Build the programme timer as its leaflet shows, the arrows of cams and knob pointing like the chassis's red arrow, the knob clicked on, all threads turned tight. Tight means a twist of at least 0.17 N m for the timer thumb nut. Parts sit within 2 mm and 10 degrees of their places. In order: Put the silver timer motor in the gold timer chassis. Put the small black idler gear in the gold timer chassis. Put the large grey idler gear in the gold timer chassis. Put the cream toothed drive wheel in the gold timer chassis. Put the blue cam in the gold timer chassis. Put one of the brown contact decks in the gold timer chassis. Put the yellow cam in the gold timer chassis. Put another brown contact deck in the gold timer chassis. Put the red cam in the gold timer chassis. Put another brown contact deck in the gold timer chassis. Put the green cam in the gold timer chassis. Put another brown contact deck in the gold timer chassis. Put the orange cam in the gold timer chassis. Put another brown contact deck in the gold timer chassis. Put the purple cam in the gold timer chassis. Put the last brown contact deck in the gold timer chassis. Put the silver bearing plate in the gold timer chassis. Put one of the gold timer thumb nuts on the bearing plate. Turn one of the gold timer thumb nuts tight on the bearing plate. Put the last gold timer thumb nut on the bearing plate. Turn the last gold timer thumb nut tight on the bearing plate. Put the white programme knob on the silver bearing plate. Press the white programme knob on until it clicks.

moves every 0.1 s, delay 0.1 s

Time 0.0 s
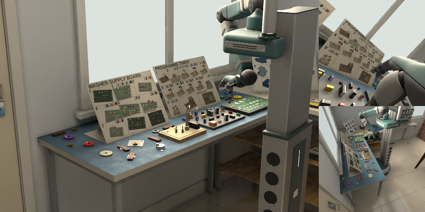C518 R581669824483588544476452585096t515488623i521606624m504606625e581572837

hold
Rm500498500
Ri498500500m500481499
Ri496500500m500456485
Ri495500500m501444462
Rm502458456
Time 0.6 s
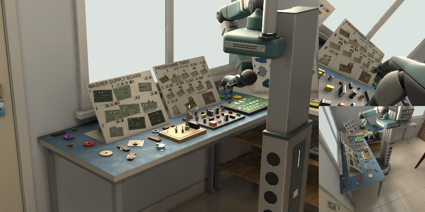C518 R581669824483588544476452585086t515488623i518605624m504573618e581572837

Ri498500500m502481468
Rm501496486
Rm501499494
Rt500501500i499499500m500500495
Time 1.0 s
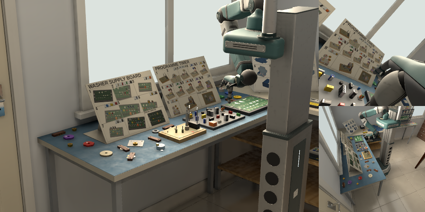C518 R581669824483588544476452585072t515488623i516605624m506544578e581572837

R493499499498498501500t500511501i499489501
R482498498496495502500t500514501
R467497495493491504500t500515501i500486501
R454497491489488506500t500513500i500487500
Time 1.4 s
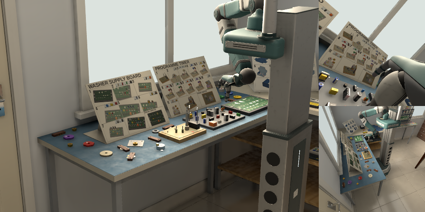C518 R575668824479589540473455585055t515499624i515595625m506544574e577570836

R446497486487487506500t500505500i500498500
R444499480486486506500t500515500i501487500m500500499
R444499473486487505500t500505500i500495500m500500501
R446499469486487505500t500516499i501483499m500500499
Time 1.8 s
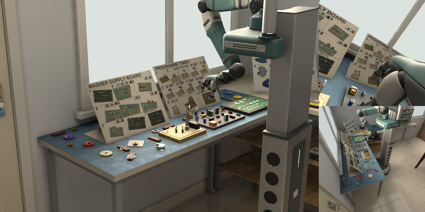C518 R553668816465592517459469586036t515512625i515583626m506544574e556558827

R449500464486488504500t502532492i503468492m500500497
R452500460486489504500t500497500i500503500m500500501
R456500455486490504500m500500501
R459500452487490504500m500500502
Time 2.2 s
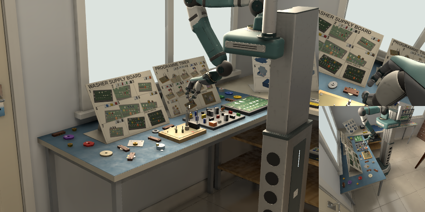C518 R531668800459591492447483583013t516527623i516567624m506543573e538549809

R463505450487491503500
R468513449488491502500
R475524453490493502500
R482534460491494502500
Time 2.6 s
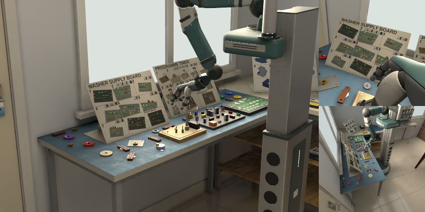C518 R516671779458586471437495577035t515513624i515581625m506544574e526547787

R488534470494496502500
R493527480496497501500
R496515489
R499506496
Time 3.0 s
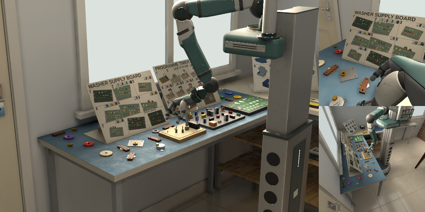C518 R512684767458582462433500574035t515512624i515581625m506544574e523560774

R500501499500500500500
hold
Rt500501500i500499500
R496505496499499501500
R490513488498498502500t500501500
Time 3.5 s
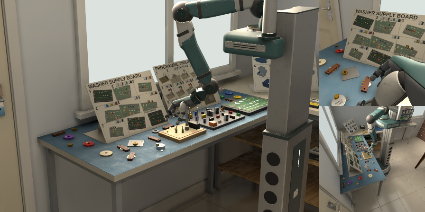C518 R511685766458582461432500574035t515513624i515581625m506544574e523561773

R481523478496496504500
R474532469495495505500
R475535470495495505500
R481532476496496504500
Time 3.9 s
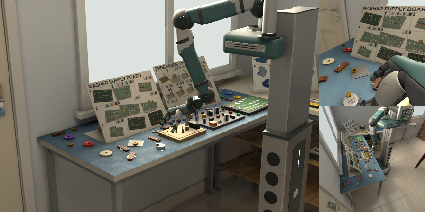C518 R504694757456578455429500570034t515513624i515580625m506544574e524571765

R488528485
R495524494499499501500
R499517499
hold
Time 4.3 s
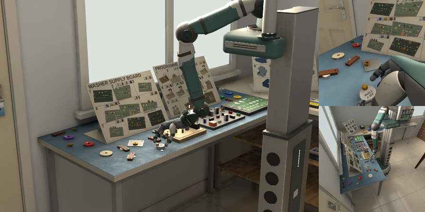C518 R498706750455574450426500567033t515513624i515580625m506544574e527583759

hold
hold
R500500500
Rt500505500i500495500
hold
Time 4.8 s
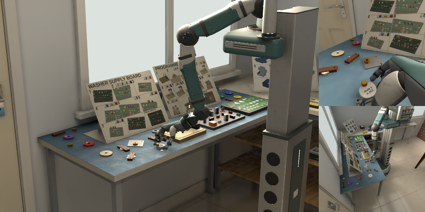C518 R498708750455574450426500567033t515513624i515580625m506544574e528585759

Ri500495500
Rt500504500i500495500
Rt500504500i500495500
Rt500504500i500495500
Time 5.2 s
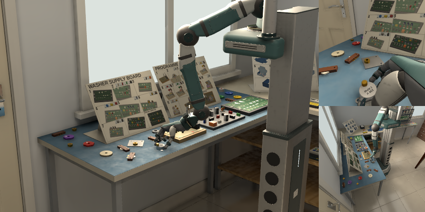C518 R498708750455574450426500567026t515518624i515574625m506544574e528585759

Rt500504500i500495500
Rt500502499i500497499m500500499
R500500500501499499500m500500498
R499499499505496496500m500500497
R498498499509493493500m500500497
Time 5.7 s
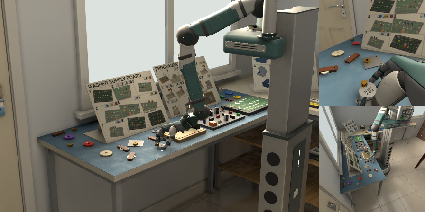C518 R498708750455575450426500567023t515520624i515571625m506544573e528585759

R497498499512489491500
R497498498515486490500
R497498498516484490500
R498498497516483491500
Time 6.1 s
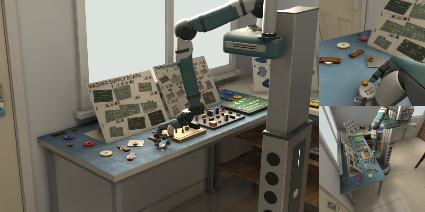C518 R498708750472587459416499555023t515520624i515571625m506544570e525577758

R498499497515482492500
R498499497515481493500
R498499497515481495500
R499499497515480497500
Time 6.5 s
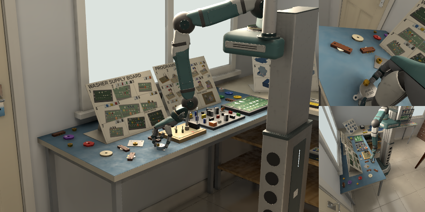C518 R497708750492597475405500531023t516520624i515571625m506544570e523570757

R499499497514480498500
R500500497514480499500
R500500497514480500500
R501500497514479501500
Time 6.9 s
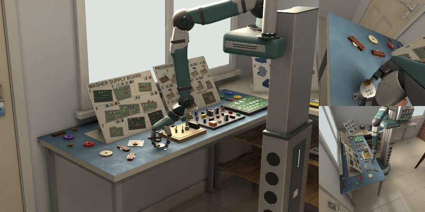C518 R497708749499600495400499502023t516520624i515571625m506544570e523568755

R501500497514479502500
R501500497514480503500
R502500497514480504500
R502500498514481505500
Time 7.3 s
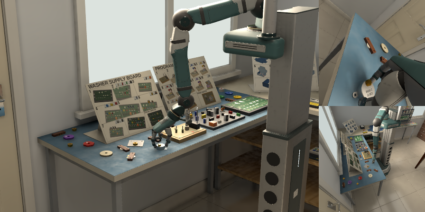C518 R497708749495599516404500472023t516520624i515571625m506544570e523567752

R503501498514481507500
R503501498514481508500
R503501498514482509500
R503502498514483511500
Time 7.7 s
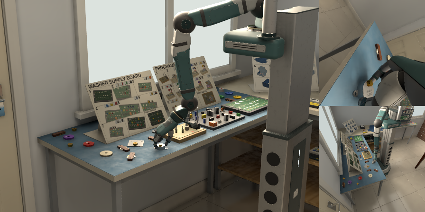C518 R498708749479592532416500446023t516520624i515572625m506544570e524570750

R504502499513484512500
R504502499513486512500
R503502500510490510500
R502501500506494508500
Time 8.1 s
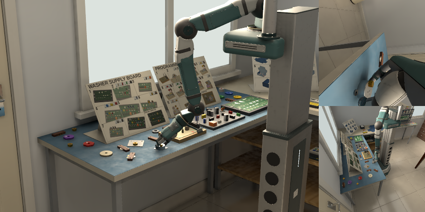C518 R498708749456579542431500428023t516520624i515571625m506544570e526577748

R501500500503497504500
hold
hold
Ri500499500
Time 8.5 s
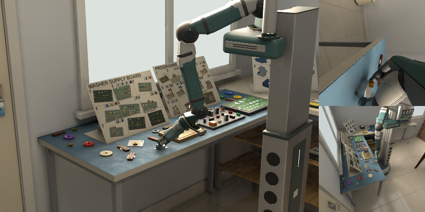C518 R498708749448573544436500424023t515520624i515572625m506544570e527580747

Rt500501500
R500500500t500499500i500501500
Rt500496500i500503500
Rt500495500i500505500
R500500500i500505500
Ri500504500m500500502
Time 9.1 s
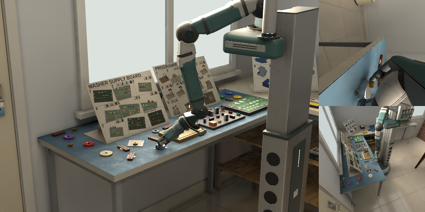C518 R498708749448573544435500424029t515516624i515576625m506544570e527580747

Rm500500503
R500500500499501499500m500500503
R499499500496504495500i500501500
R498498501491509491500m500500501
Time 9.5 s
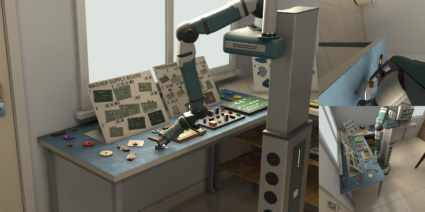C518 R498708749450575544435500424031t515515624i515578625m506543573e527580747

R496498502486515487500
R496498502482520485500
R496497502480524485500
R496498503480526487500
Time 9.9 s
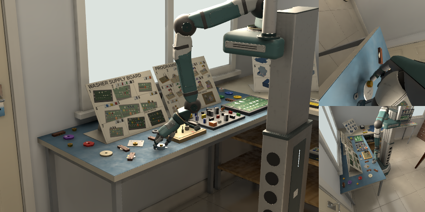C518 R498708749475590534418499442032t515515624i515579625m506543574e524572749

R497498503480527490500
R497499503480529492500
R499499504480529495500
R499500504480530497500
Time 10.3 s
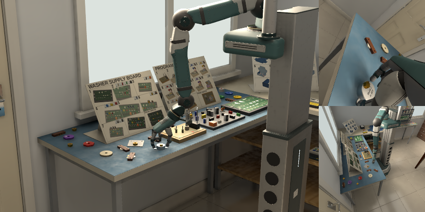C518 R497708749498599510402500480032t515515624i515579625m506543574e523567753

R500500504479530500500
R501500504479529502500
R503501504479528504500
R503502504479527506500
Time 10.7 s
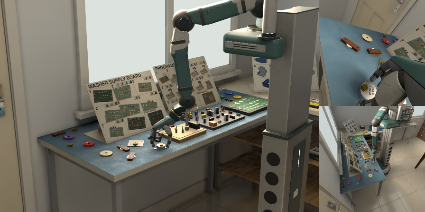C518 R498708749493597477404500528032t515515624i515579625m506543574e523570757

R503502504479526509500
R503501504480522511500
R503501503485516509500
R502501502490510507500
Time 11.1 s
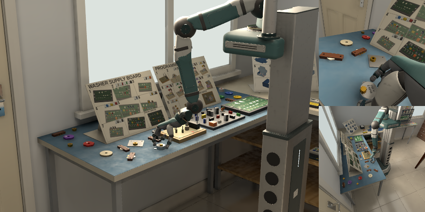C518 R498708750472587459417500555032t515515624i515579625m506543574e525576758

R501501501495505504500
hold
hold
R501499501498502502500t500499500i500501500
